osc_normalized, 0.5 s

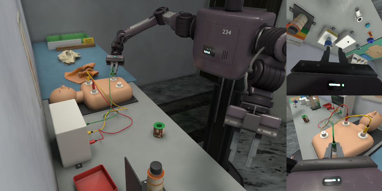R 301 -553 930, 63 60 -49, 69 -72 1, 13. L 562 338 1060, 48 14 -87, -29 96 0, 27. Base. Camera 994 456 1448, -60 -64 -49, -73 68 1

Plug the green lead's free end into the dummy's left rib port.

[-0.001, 0.005, -0.059, 0.000, 0.000, 0.000, 1.00, 0.000, 0.005, -0.002, 0.000, 0.000, 0.000, 0.51, 0.000, 0.000, 0.000]
